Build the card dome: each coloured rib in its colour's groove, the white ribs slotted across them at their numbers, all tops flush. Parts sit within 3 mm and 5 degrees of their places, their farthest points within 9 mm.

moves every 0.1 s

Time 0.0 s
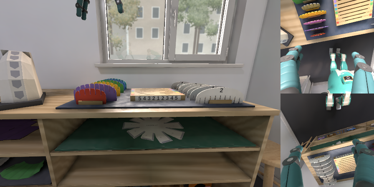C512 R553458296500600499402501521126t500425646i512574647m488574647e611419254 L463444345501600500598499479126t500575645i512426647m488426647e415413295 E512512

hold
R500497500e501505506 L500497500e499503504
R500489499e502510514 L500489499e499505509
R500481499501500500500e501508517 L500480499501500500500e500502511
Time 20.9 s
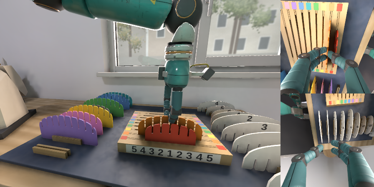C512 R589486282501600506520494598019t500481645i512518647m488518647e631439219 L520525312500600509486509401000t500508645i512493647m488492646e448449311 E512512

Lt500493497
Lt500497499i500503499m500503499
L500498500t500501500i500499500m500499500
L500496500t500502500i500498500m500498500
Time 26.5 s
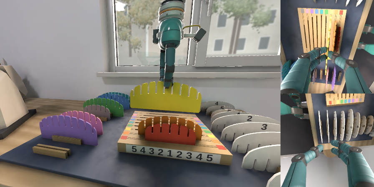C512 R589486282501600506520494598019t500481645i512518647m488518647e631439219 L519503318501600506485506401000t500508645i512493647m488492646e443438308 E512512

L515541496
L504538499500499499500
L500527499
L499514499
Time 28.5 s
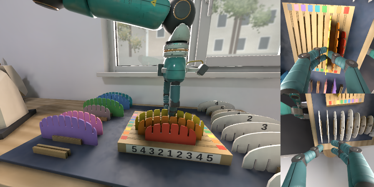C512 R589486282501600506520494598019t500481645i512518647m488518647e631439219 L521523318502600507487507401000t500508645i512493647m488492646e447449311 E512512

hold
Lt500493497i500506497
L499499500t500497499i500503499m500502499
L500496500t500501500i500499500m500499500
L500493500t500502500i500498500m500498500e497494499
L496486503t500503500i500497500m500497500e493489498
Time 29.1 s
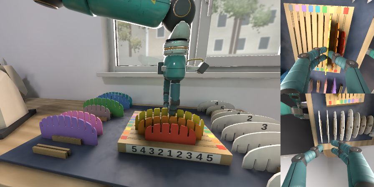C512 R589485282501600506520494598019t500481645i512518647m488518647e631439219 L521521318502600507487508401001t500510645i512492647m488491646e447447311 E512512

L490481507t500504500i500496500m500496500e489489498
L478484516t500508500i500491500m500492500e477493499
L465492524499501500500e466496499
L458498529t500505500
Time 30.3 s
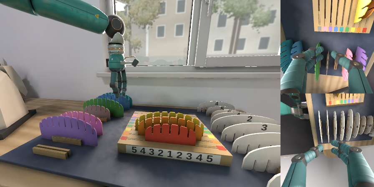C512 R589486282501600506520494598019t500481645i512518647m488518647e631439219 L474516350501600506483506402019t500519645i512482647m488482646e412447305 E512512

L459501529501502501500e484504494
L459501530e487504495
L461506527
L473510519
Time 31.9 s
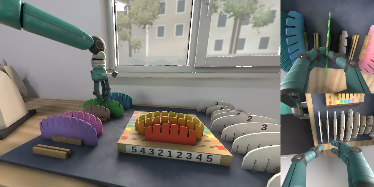C512 R589486282501600506520494598019t500481645i512518647m488518647e631439219 L452526364501600506481506402002t500510645i512491647m488490646e405454304 E512512

Lt500495500i500506500m500505500
Lt500501500i500501499m500505500
Lt500498498i500503498m500502499
L500499500t500494497i500505497m500503498
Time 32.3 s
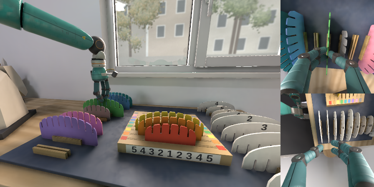C512 R589486282501600506520494598019t500481645i512518647m488518647e631439219 L452526364501600506481506402000t500510646i512493647m488493647e405454304 E512512

L500491500t500489495i500507497m500504497
L500480500t500490496
L500466500t500492496m500505497
L501456500m500506498
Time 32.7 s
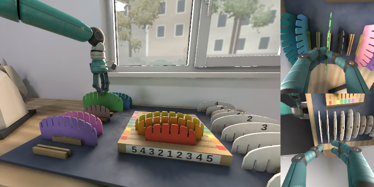C512 R589486282501600506520494598019t500481645i512518647m488518647e631439219 L452516364501600506481506402000t500508645i512493647m488492646e405451303 E512512

Re500500500 L506451497e505478497
L513453493e508477498
L524465485
L535477478
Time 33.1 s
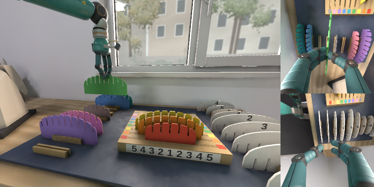C512 R589485282501600506520494598019t500481645i512518647m488518647e631439219 L460498359502600506481506402000t500508645i512493647m488492646e407442302 E512512

L542489475500499500500
L544498473
L545501473
L545501473500499500500e524492506
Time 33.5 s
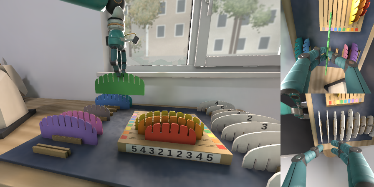C512 R589485282501600506520494598019t500481645i512518647m488518647e631439219 L477496350501600506482507402000t500508645i512493647m488492646e414439304 E512512

L545501473
L545501472
L545502473
L545500474500499500500
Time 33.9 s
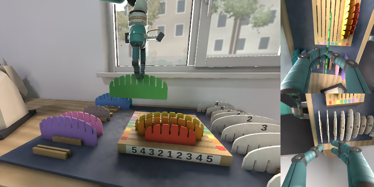C512 R589486282501600506520494598019t500481645i512518647m488518647e631439219 L499497336501600507483507402000t500508645i512493647m488492646e427438307 E512512

L544500473
L544502473500499499500e534496501
L541510475e535500501
L535521478e532507502
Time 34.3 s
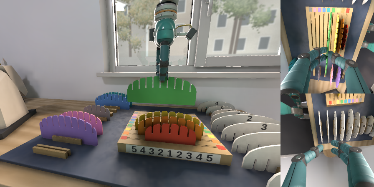C512 R589486282501600506520494598019t500481645i512518647m488518647e631439219 L517500325501600507484507401000t500508645i512493647m488492646e442437308 E512512

L522534486e521514504
L509542495
L502538499
L500526500
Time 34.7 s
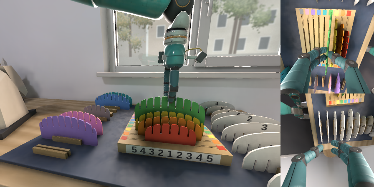C512 R589486282501600506520494598019t500481645i512518647m488518647e631439219 L522515323501600507484507401000t500508645i512493647m488492646e448444310 E512512

L499513500
hold
hold
L500500500
L500500500501499500500
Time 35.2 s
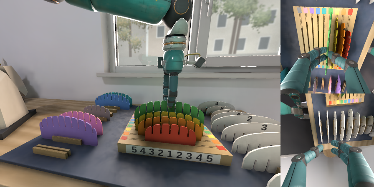C512 R589486282501600506520494598019t500481645i512518647m488518647e631439219 L521518323501600507484507401000t500508645i512493647m488492646e448446310 E512512

L501501500502498501500
L501502499503498502500
L500504499503499502500
L500505499
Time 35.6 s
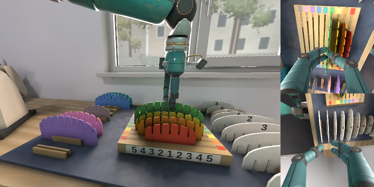C512 R589486282501600506520494598019t500481645i512518647m488518647e631439219 L522518323499600510486510401000t500508645i512493647m488492646e450445310 E512512

L500505500
L501505500
L502504500
L501504500499500499500
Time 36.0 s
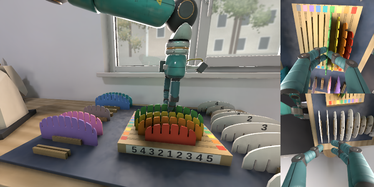C512 R589486282501600506520494598019t500481645i512518647m488518647e631439219 L522521323499599511486510401000t500508645i512493647m488492646e451446310 E512512

L499504500499500498500t500493497m500507497
hold
hold
L500500500
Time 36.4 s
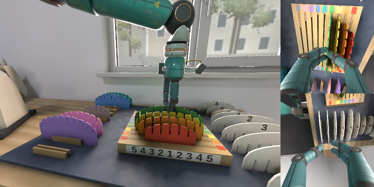C512 R589486282501600506520494598019t500481645i512518647m488518647e631439219 L522522323501600510486510401000t500508645i512493647m488493646e449447310 E512512

hold
Lt500495498i500504498m500504498
L500499500t500499500i500501500m500501500
L500498500t500501500i500499500m500499500
L500496500t500502500i500498500m500498500
L498492501t500503500i500496500m500496500
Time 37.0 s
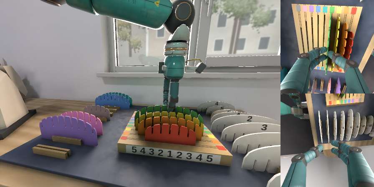C512 R589486282501600506520494598019t500481645i512518647m488518647e631439219 L522521323501600510487510401001t500510645i512491647m488491647e449447310 E512512

L493485503t500505500i500494500m500495500
L485483506t500508500i500491500m500492500
L471488512i500493500
L459495517499501500500e463495499
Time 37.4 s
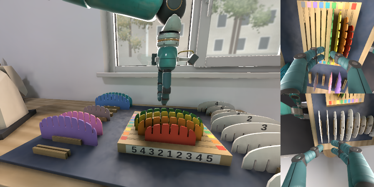C512 R589486282501600506520494598019t500481645i512518647m488518647e631439219 L515515326501599510486510401016t500517645i512484647m488484646e442444310 E512512

L453499520t500502500
L452500520499501500500
L453500519499501500500
L453501519499501500500
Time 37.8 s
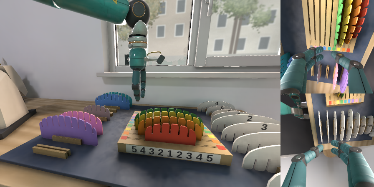C512 R589486282501600506520494598019t500481645i512518647m488518647e631439219 L494514334501600509485509402019t500519645i512482647m488482647e423444308 E512512

L453501520499501500500
L453501520499501501500e467500488
L453500520499501501500e471499488
L453500520499502500500e471501487
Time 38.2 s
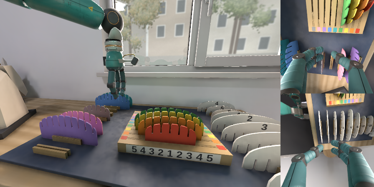C512 R589486282501600506520494598019t500481645i512518647m488518647e631439219 L474515342501600507483507402019t500519645i512482647m488482647e408444303 E512512

L453501520
L455504520499501500500
L460513518
L469522513
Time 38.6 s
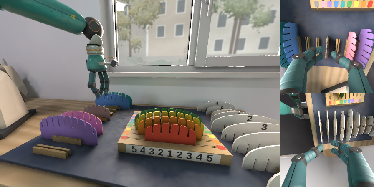C512 R589486282501600506520494598019t500481645i512518647m488518647e632439219 L454517350502600505481506402019t500519645i512482647m488482647e398447299 E512512

L483524507
L495520502
L501511500500501501500
hold
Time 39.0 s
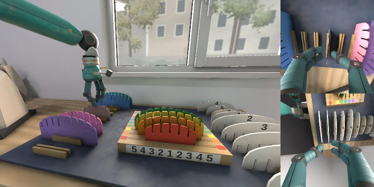C512 R589486282501600506520494598019t500481645i512518647m488518647e631439219 L450525352501600505481505402019t500519645i512482647m488482647e397450299 E512512

hold
hold
L500505499501499499500t500495500i500506500m500505500
L500511499
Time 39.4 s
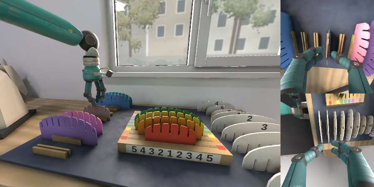C512 R589486282501600506520494598019t500481645i512518647m488518647e631439219 L450526352501600506481506402018t500518645i512483647m488483647e397451299 E512512

L500512500t500495500m500505500
L500510500t500495500i500506500m500505500
L500506500t500495500i500506500m500505500e502498501
L500503500t500495500i500506500m500505500e501497500
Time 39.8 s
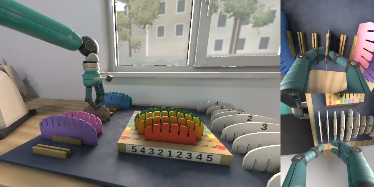C512 R589486282501600506520494598019t500481645i512518647m488518647e631439219 L450531352501600506482506402005t500511645i512490647m488489647e397452299 E512512

Lt500495500i500506500m500505500
Lt500497500i500501500m500505500
L500500500t500498499i500503498m500502499
Lt500494497i500506497m500504498
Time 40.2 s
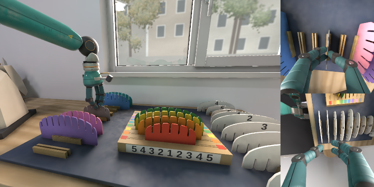C512 R589485282501600506520494598019t500481645i512518647m488518647e631439219 L450530352502600506482506402000t500509646i512492647m488492647e397451299 E512512

Lt500491495i500508496m500505496
Li500507497m500505497
L500495500i500508497m500506497
L500485500
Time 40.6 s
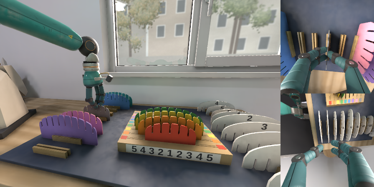C512 R589485282501600506520494598019t500481645i512518647m488518647e631439219 L450530352501600506482506402000t500508645i512493647m488492646e397451299 E512512

L500470500t500492497
L500457500
L505450500
L513449500
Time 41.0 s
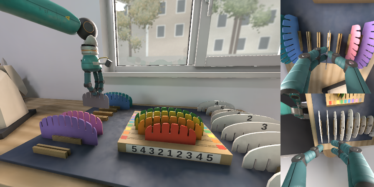C512 R589485282501600506520494598019t500481645i512518647m488518647e632439219 L451513352502600507482507402000t500508645i512493647m488492646e397445297 E512512

L526458500e518483506
L541472500500499501500e530486513
L551486499e537492517
L555497499500499500500e541497518
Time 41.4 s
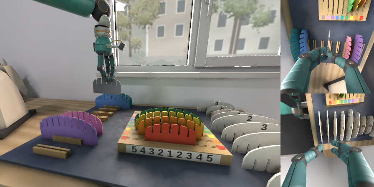C512 R589486282501600506520494598019t500481645i512518647m488518647e631439219 L467500352501600506482506402000t500508645i512493647m488492646e408440302 E512512

L555500499
L555502499500499500500
L556501499
L556500499500499500500
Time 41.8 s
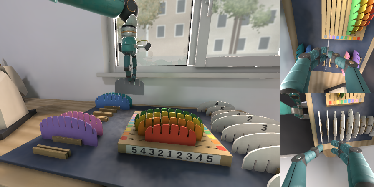C512 R589486282501600506520494598019t500481645i512518647m488518647e631439219 L491501351501600506484506402000t500508645i512493647m488492646e428441308 E512512

L555500499
L556501499e553501501
L554506499501499499500
L551513499
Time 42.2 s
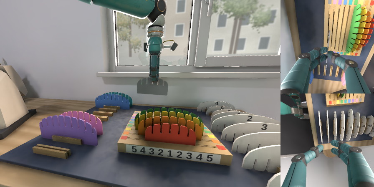C512 R589486282501600506520494598019t500481645i512518647m488518647e631439219 L515501351501600506485506401000t500508645i512493647m488492646e450442309 E512512

L539526500
L521541500500499500500
L507544500
L501535500
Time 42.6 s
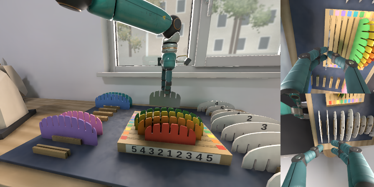C512 R589486282501600506520494598019t500481645i512518647m488518647e631439219 L526516351501600505486505401000t500508645i512493647m488492646e462452309 E512512

L500521500
L499509500
hold
hold
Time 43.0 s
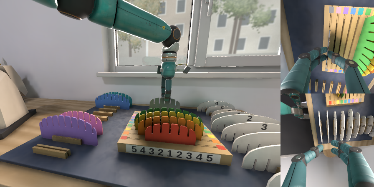C512 R589486282501600506520494598019t500481645i512518647m488518647e631439219 L526522351501600506486506401000t500508645i512493647m488492646e462455310 E512512

hold
L500500500
L500501499500498501500
L500503499500498502500
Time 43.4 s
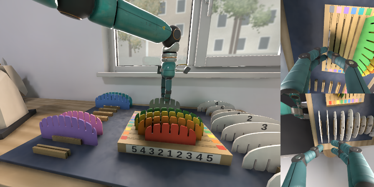C512 R589486282501600506520494598019t500481645i512518647m488518647e631439219 L526522351501600506487506401000t500508645i512493647m488492646e462455309 E512512

L501505500
L501506500
L501505500
L502504499
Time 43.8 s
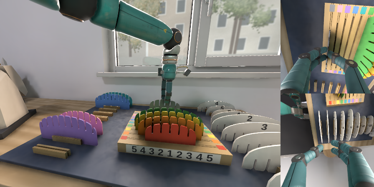C512 R589486282501600506520494598019t500481645i512518647m488518647e631439219 L526524351499600506488506401000t500508645i512493647m488492646e463456309 E512512

L501504499500500499500
L499504500500500498500
L498505501500500498500
L498505500500500498500
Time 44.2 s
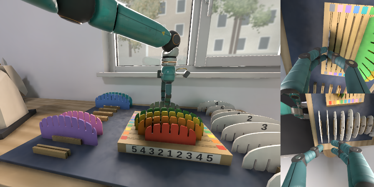C512 R589486282501600506520494598019t500481645i512518647m488518647e631439219 L526527351502600506488506401000t500508645i512493647m488492646e462457310 E512512

L498505500500500498500
L499503501
Lt500491496m500505499
hold
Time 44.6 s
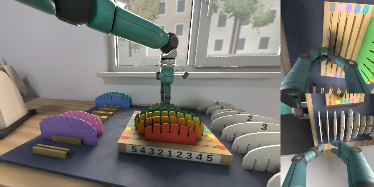C512 R589486282501600506520494598019t500481645i512518647m488518647e631439219 L525528351503600506488506401000t500508645i512493647m488492647e460457310 E512512

hold
Lt500495498i500505498m500504499
L500499500t500499500i500501500m500501500
L500496500t500501500i500499500m500499500
